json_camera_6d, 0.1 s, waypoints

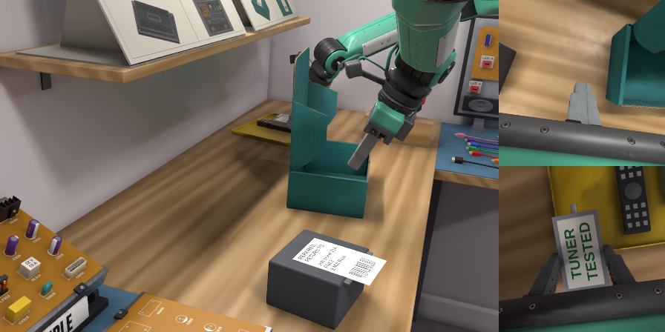R 128 -123 1456, -38 76 53, 52 -29 80, 57. L 188 -9 933, -42 77 48, 31 -38 87, 0. Base. Camera 468, 5 -93 -36
{"right": {"position": [0.128, -0.123, 1.456], "rotation": [-0.761, -0.583, 0.284, 0.523, -0.292, 0.801], "gripper": 0.057}, "left": {"position": [0.188, -0.009, 0.933], "rotation": [-0.853, -0.517, 0.075, 0.305, -0.376, 0.875], "gripper": 0.000}, "base": [0.000, 0.000, 0.000]}

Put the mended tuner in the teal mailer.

{"right": {"position": [0.196, -0.117, 1.394], "rotation": [-0.804, -0.554, 0.216, 0.439, -0.307, 0.845], "gripper": 0.047}, "left": {"position": [0.188, -0.009, 0.933], "rotation": [-0.851, -0.520, 0.071, 0.306, -0.383, 0.871], "gripper": 0.000}, "base": [0.000, 0.000, 0.000]}
